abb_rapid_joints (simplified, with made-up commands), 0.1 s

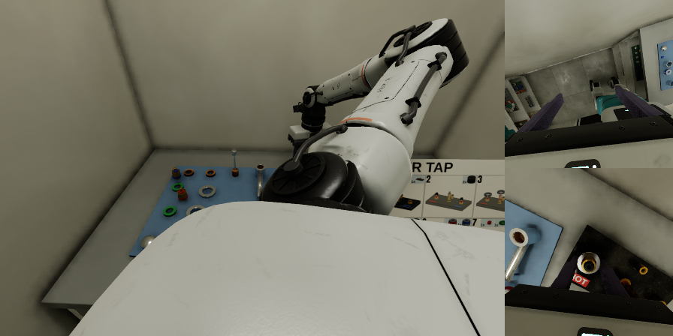R joints 58 129 -101 80 -60 60 6, 21 -729 919, 1 0 -100, -90 -43 -1, 53. L joints 165 31 -119 82 -31 115 -133, 316 198 1378, 0 0 -100, 0 -100 0, 128. Torso joints 405. Base. Head -79 37. Camera 86 -86 1389, 15 -79 -60, -98 -18 0
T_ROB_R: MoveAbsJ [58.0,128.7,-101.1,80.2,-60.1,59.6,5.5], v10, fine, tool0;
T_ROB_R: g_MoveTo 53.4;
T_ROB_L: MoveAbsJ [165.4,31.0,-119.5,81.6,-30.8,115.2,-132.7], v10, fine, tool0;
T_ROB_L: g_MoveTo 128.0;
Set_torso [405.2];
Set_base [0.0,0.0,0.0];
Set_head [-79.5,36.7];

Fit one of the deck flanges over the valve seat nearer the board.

T_ROB_R: MoveAbsJ [58.0,128.5,-101.3,80.1,-60.2,59.4,5.6], v10, fine, tool0;
T_ROB_R: g_MoveTo 74.3;
T_ROB_L: MoveAbsJ [165.4,30.9,-119.5,81.6,-30.8,115.2,-132.7], v10, fine, tool0;
